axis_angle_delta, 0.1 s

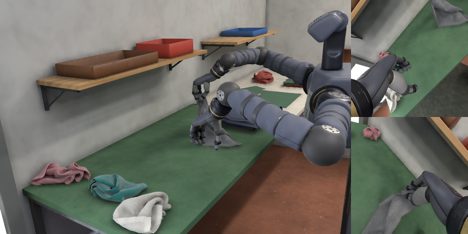R 576 -140 220, 14 0 -99, 99 0 14, 0, tips 14 39 124, 22 52 126, 5 50 126, -13 47 121, -28 49 109. L 459 289 193, 0 0 -100, -82 58 0, 52, tips 15 -13 124, 21 -80 125, 4 -80 125, -13 -81 122, -27 -83 109. Base. Camera 271 1321 647, 27 -91 -32, -96 -26 -5

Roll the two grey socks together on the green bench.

right position: 2.4 0.1 -2.5; thumb: 0.7 4.1 -2.6; index: -0.5 -2.8 -1.5; middle: 0.0 -1.4 -0.9; ring: 0.0 0.0 0.0; little: 0.0 0.0 0.0
left position: 0.0 0.0 0.0; rotation: -0.84 0.55 0.05 0.1; gripper: 5.2; thumb: 0.0 0.0 0.0; index: 0.0 0.0 0.0; middle: 0.0 0.1 0.0; ring: 0.0 0.0 0.0; little: 0.0 0.0 0.0
base: 0.0 0.0 0.0
